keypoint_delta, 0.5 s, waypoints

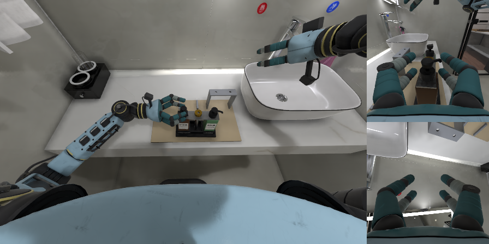R 279 233 385, -25 64 72, -94 1 -33, 49, tips 19 -33 131, 19 32 131, -19 33 131, -19 -32 131. L -5 387 280, 100 3 6, 6 0 -100, 46, tips 19 31 131, 19 -31 131, -19 -31 131, -19 31 131. Camera 563, 0 86 50, 100 0 0

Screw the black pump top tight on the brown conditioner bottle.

R500500500504500501495500498t500499500i500500500m500500500r500500500 L479473498498528509490562495t500499500i500501500m500500500r500499500
